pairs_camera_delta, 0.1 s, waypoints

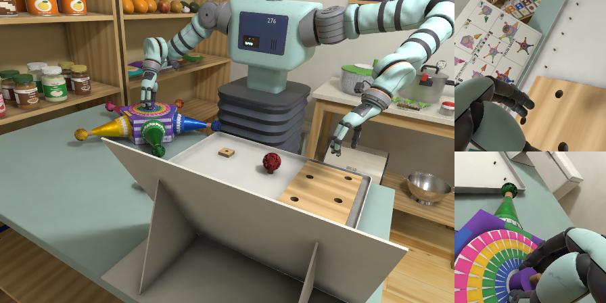R -269 -161 1073, -6 89 44, -18 43 -89, 21, tips 12 21 104, 18 53 105, 3 55 105. L 291 -10 756, -6 89 45, 82 -21 53, 60, tips 13 -3 105, 17 -75 105, 3 -75 105. Base. Camera 470, 6 -89 -45

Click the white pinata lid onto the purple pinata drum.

R: position x=-1 y=+8 z=+4 rotation rx=+0.9 ry=+0.0 rz=+0.4 grip=-14 thumb thumb_x=+2 thumb_y=+14 thumb_z=-3 index index_x=-1 index_y=-9 index_z=-3 middle middle_x=+0 middle_y=-5 middle_z=-1 | L: position x=-2 y=+0 z=-1 rotation rx=+0.0 ry=+0.2 rz=+0.0 grip=+1 thumb thumb_x=+0 thumb_y=+0 thumb_z=+0 index index_x=+0 index_y=+0 index_z=+0 middle middle_x=+0 middle_y=+0 middle_z=+0 | base forward=+0 left=+0 turn_left=+0.0
